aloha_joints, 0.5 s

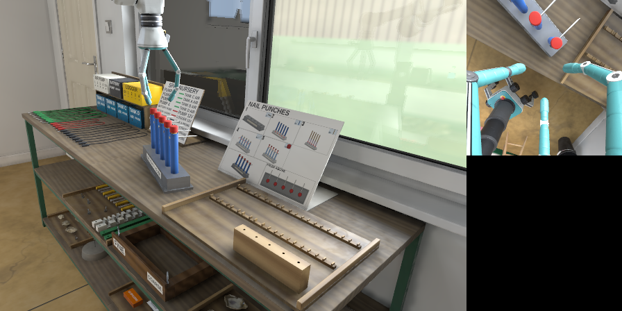R joints 48 117 -62 124 97 -71 163, 275 -614 313, 1 -3 -100, -89 -46 0, 69, tips 0 -41 200, 35 20 199, -36 21 199. Torso joints 491. Base. Camera -775 -554 509, 90 -27 -34, -27 -96 4
[0.838, 2.043, -1.083, 2.157, 1.696, -1.240, 2.847, 0.40, 0.000, -0.041, 0.200, 0.035, 0.020, 0.199, -0.036, 0.021, 0.199, 0.491, 0.000, 0.000, 0.000]

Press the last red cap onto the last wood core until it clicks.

done
